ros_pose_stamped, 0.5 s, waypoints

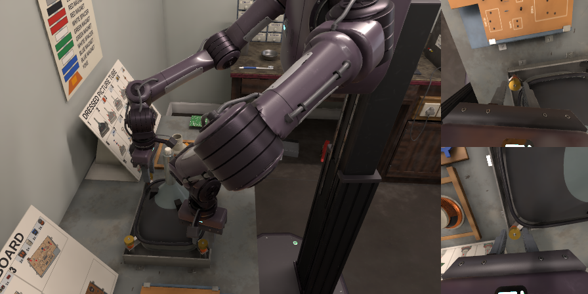R 513 -39 89, 0 -1 -100, 17 99 0, 33. L 336 220 90, 0 0 -100, 95 -31 0, 33. Base. Camera 322 775 834, -3 -79 -61, -100 3 2
right_pose: {position: {x: 0.5135, y: -0.0388, z: 0.0888}, orientation: {x: 0.084, y: 0.996, z: -0.002, w: 0.002}}
right_gripper: {position: 0.0333}
left_pose: {position: {x: 0.3358, y: 0.2199, z: 0.0897}, orientation: {x: 0.811, y: 0.586, z: -0.003, w: 0.001}}
left_gripper: {position: 0.0333}
base: {forward: 0.0000, left: 0.0000, turn_left: 0.000}

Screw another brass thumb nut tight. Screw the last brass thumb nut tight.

right_pose: {position: {x: 0.5144, y: -0.0397, z: 0.0892}, orientation: {x: -0.329, y: 0.944, z: -0.002, w: 0.000}}
left_pose: {position: {x: 0.3372, y: 0.2204, z: 0.0899}, orientation: {x: 0.490, y: 0.872, z: -0.004, w: 0.000}}
base: {forward: 0.0000, left: 0.0002, turn_left: 0.000}
